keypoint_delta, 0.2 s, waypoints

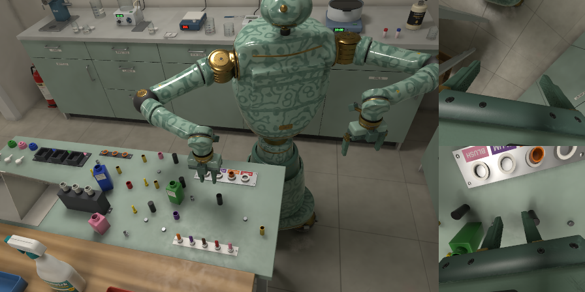R -123 864 727, 0 100 1, 97 0 -23, 35. L 428 819 785, 0 100 0, 99 0 12, 110. Base. Camera 952, -7 69 72, 100 9 0

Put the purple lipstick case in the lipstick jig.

R459486468500501500500501500 L500500500 B500500500
